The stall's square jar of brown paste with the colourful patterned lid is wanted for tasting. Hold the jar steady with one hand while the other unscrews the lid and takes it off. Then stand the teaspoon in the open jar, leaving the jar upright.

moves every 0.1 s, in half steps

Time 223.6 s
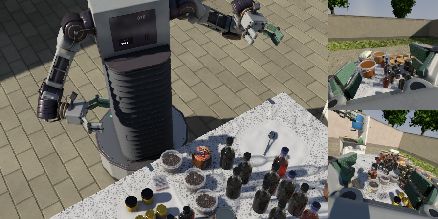C547 R435770500599507489488503401112e352825584 L590733558529507404409470471112e579805679

R498498501 L498496501
Re489494498
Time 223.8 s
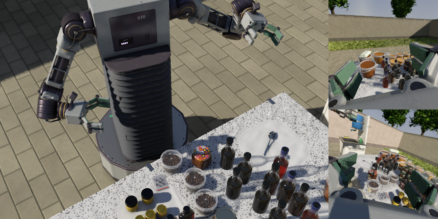C547 R435770499599507489488503401112e352825584 L590733558529507404409470471112e579805679

Re470482499
Re458474500 L498498504
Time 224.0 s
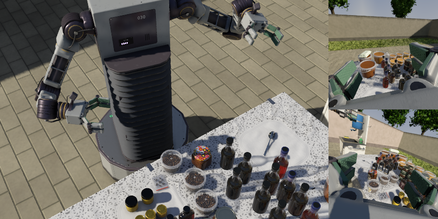C547 R435770499599507489488503401112e349823584 L590733558529507404409470471112e579805679

Re457472501
Re458472500
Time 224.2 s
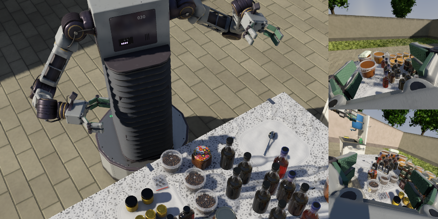C547 R435770499599507489488503401112e344820584 L590734559528507404409470471112e579805679

Re458470500
Re461470500
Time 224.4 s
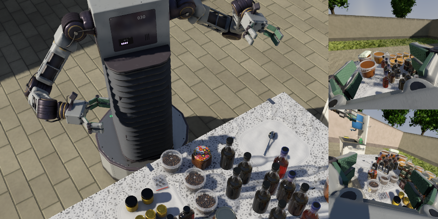C547 R435770499599507489488503401112e339816584 L590734558529507404409470471112e579805679

Re463468499
Re464466498
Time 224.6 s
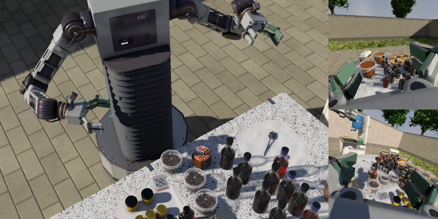C547 R435770499599507489488503401112e335813584 L590734558529507404409470471112e579805679

R497498502e467466498
Re467466498
